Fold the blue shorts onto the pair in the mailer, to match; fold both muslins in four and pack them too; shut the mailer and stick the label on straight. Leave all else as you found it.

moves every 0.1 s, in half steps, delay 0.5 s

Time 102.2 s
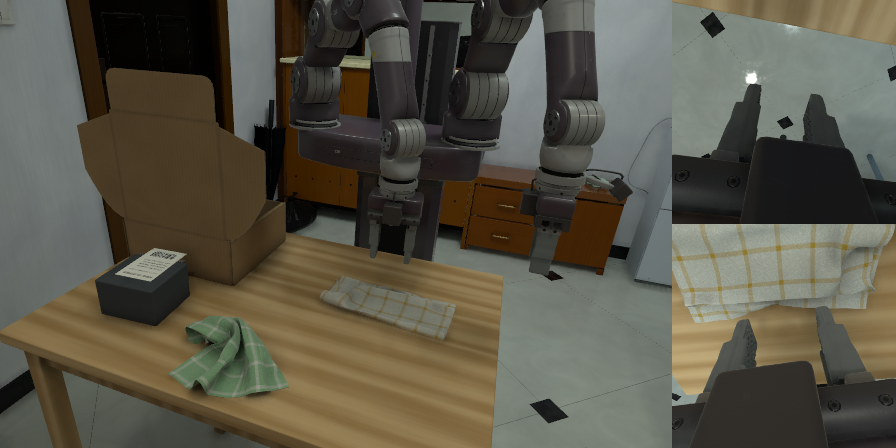C523 R529603446500600500402500520054e513486479 L585589418500600500535500594040e581473455

R480508514500462500500 L473520521
R480508514500462500495 L473522521
R480508514500464500500 L474522522
R480508514500462500500 L473520523500500500497
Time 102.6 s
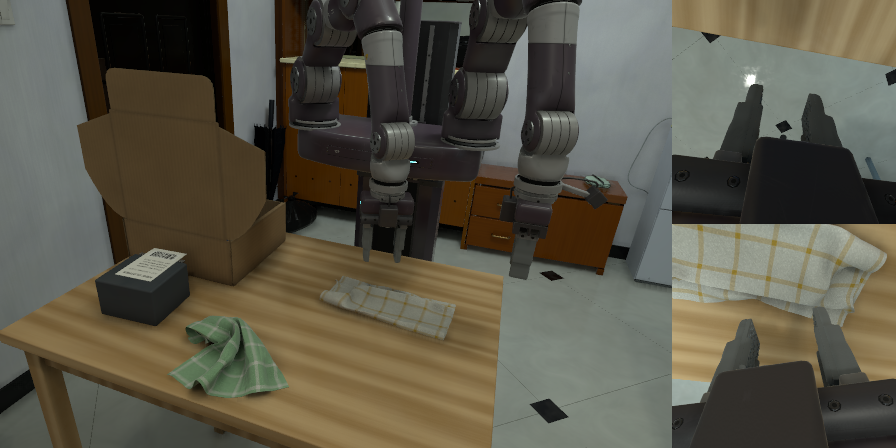C523 R525605448500600500400500492049e512486479 L579594422500600500535500594037e577475454

R480510514500462500500 L471520522500500500497
R482510513500462500495 L473520521
R482508513500464500500 L473520521
R480508514500462500500 L473522521
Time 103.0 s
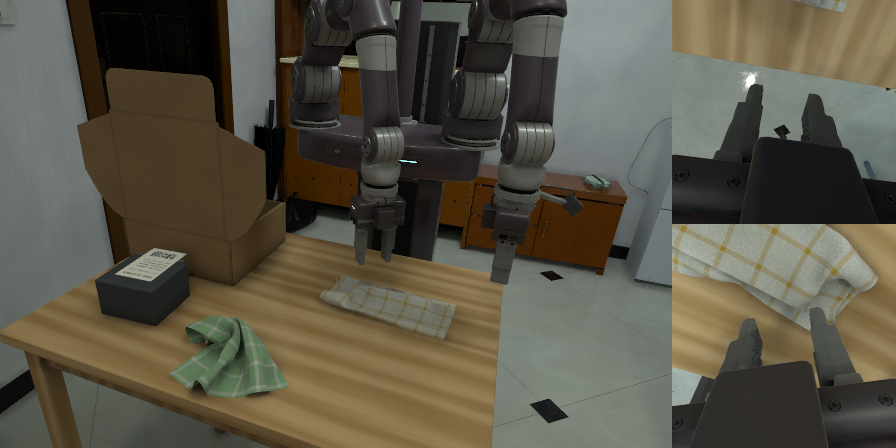C523 R521607451500600500407500464044e510487478 L574599426500600500535500594037e574478453

R480510514499462498500 L471522522
R480510514500462500495 L473520523
R480508514500462500500 L474520522
R480508514500462500500 L473522521498500501497
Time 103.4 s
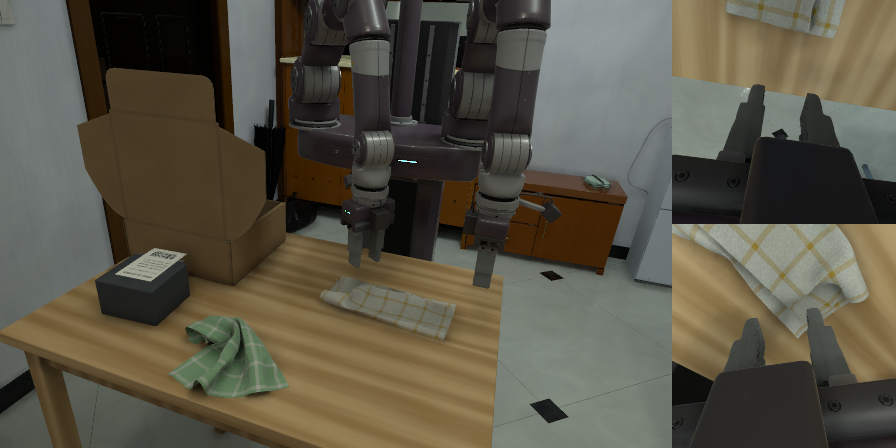C523 R517609453500600500421500439039e508487477 L568604430500600500535500594034e570481451

R482508513500464500500 L473520521
R482508513500466500500 L474518519
R488504508500478500500 L483512514
R495500504500492500497 L492504507500500500500
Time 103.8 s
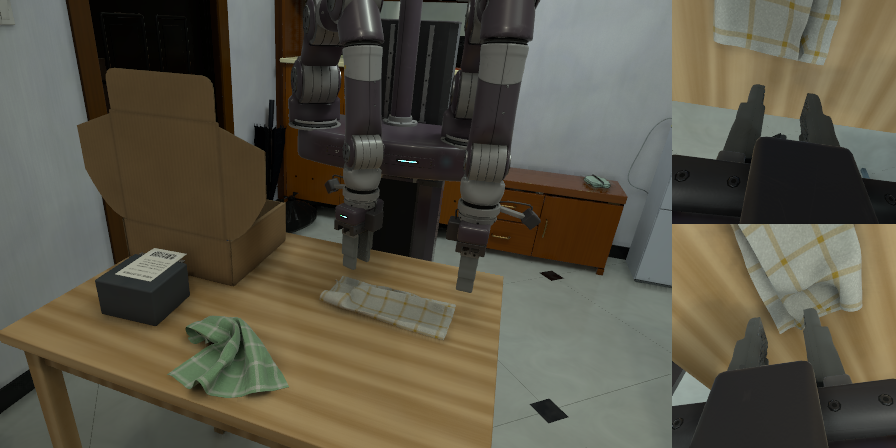C523 R513612456500600500441500419034e506488477 L563609434500600500535500594034e565484450

hold
hold
hold
hold
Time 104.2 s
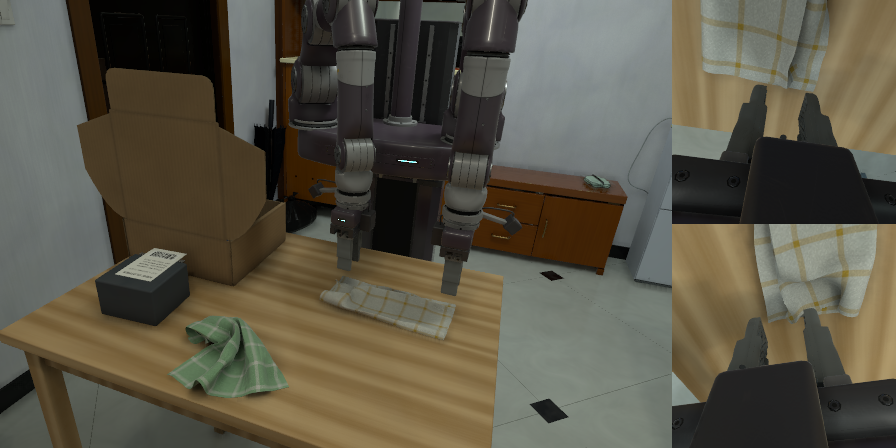C523 R510614458500600500464500407034e504489476 L557614438500600500535500594031e560488449

R493514482 L488512484
R486528462 L476528466
R484534453 L469534458
R485534455 L470532459
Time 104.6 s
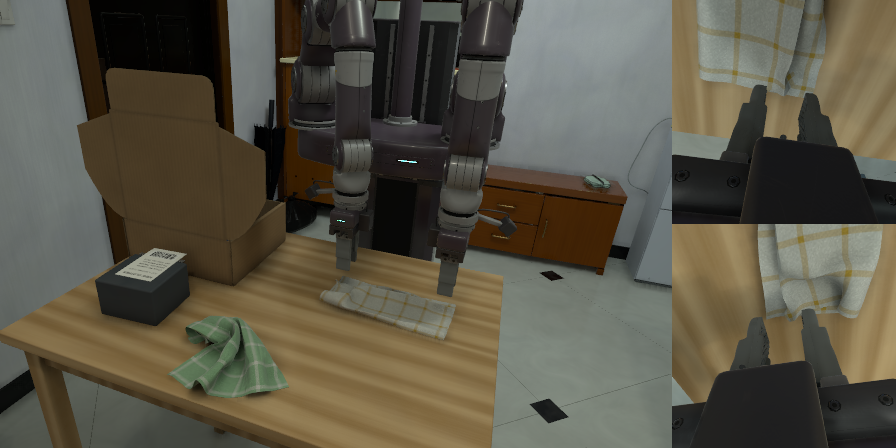C523 R510614458500600500465500406031e504489476 L557614438500600500535500594031e560488449

R490528477 L483526477
R498522494 L496522495
R500520503 L500522503
R500520500 L500520503
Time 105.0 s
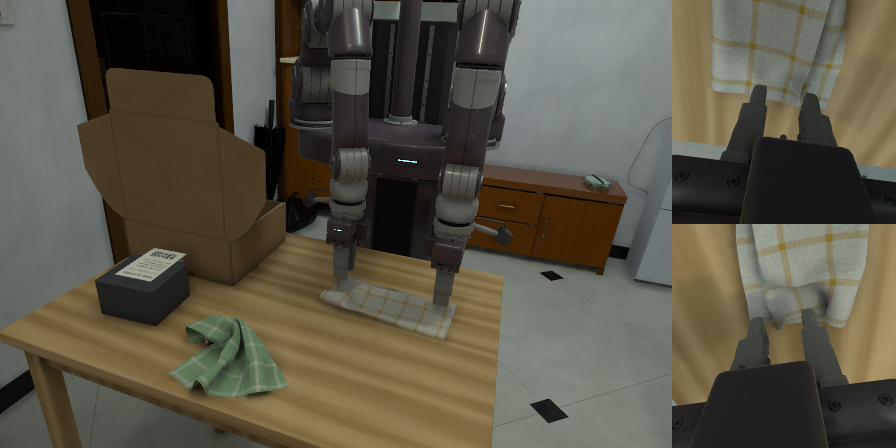C523 R508618453500600500465500406031e503493473 L554618433500600500535500594031e558491447

R496516493 L495512491
R490512485 L492504481
R489500478 L490498477
R490500477 L490498477
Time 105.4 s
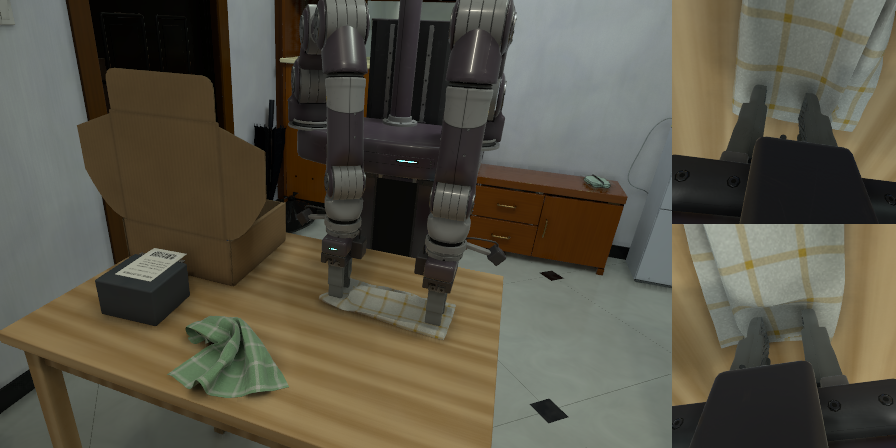C523 R506624448500600500465500406031e502501468 L551625429500600500535500594031e555499443

R490500477 L490498477
R490500477 L490498477
R490500477 L490498477
R490500477 L489500478
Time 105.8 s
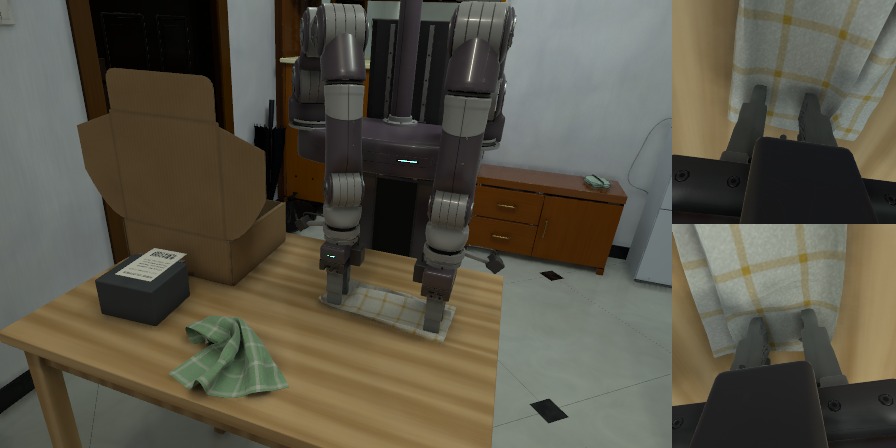C523 R505626445500600500465500406031e501503467 L550626426500600500535500594031e555501442

R489500478 L490500477
R489500478 L492498478
R490500477 L490500477
R492500478 L490500479
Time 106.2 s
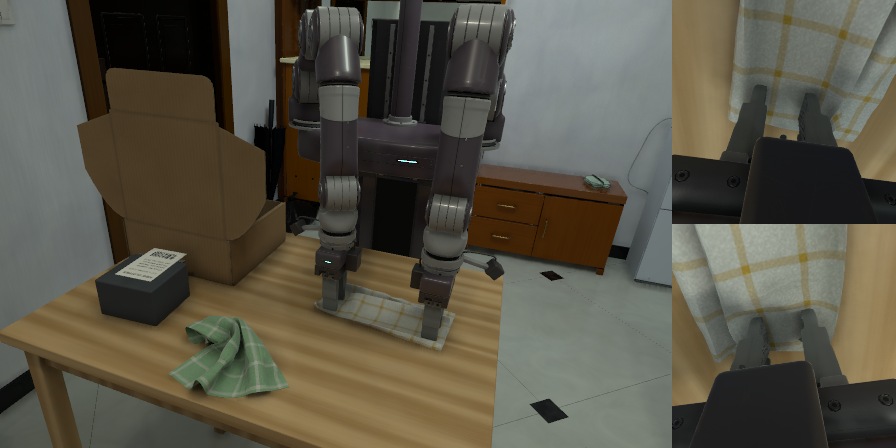C523 R503626440500600500465500406031e499504466 L548626421500600500535500594031e554502440

R495500488 L494498487
R497500497
hold
hold
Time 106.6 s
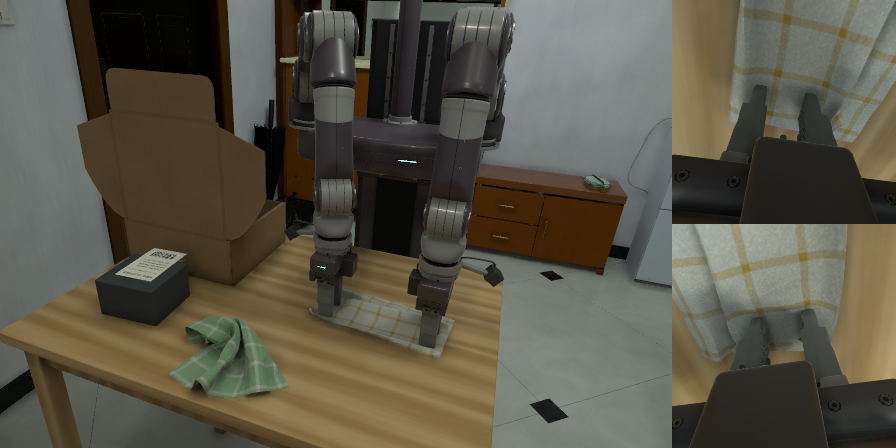C523 R501626434500600500465500406031e497506464 L546626415500600500535500594031e554504439

hold
R498472501 L498470501
R500446503500502500500 L500444503500498500500
R502454509500516500500 L502454509500484500500
R506478516500530500500 L506478513500470500500
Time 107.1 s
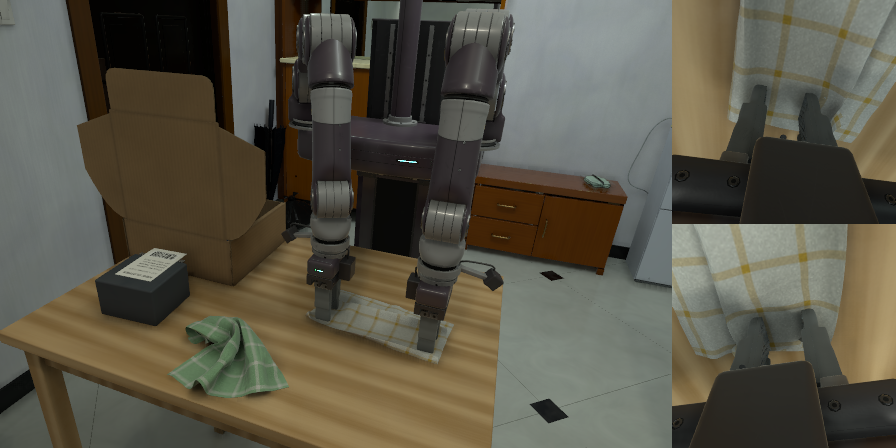C523 R500626432500600500465500406031e496507464 L545626413500600500535500594031e553505438

R506492516500538500500 L509492513500462500500
R505494515500538500500 L509496513502460499500
R504496517500538500500 L509496513500462500500
R504494517500538500500 L507494515500464500500
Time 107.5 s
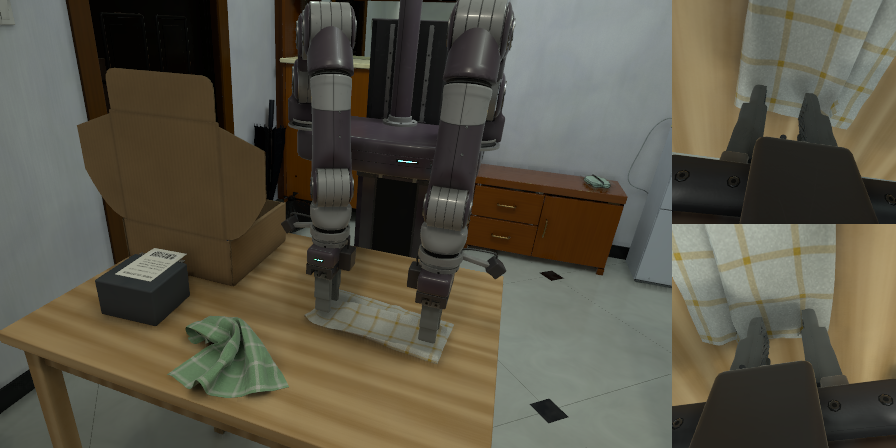C523 R501619433500600500461500408031e496500466 L545619413500600500531500595031e554498441

R504494517500538500500 L509492516500462500500
R506494519500538500497 L507494515500462500500
R506494516500536500500 L509494513500462500500
R506494516500536500500 L509494513501462502497
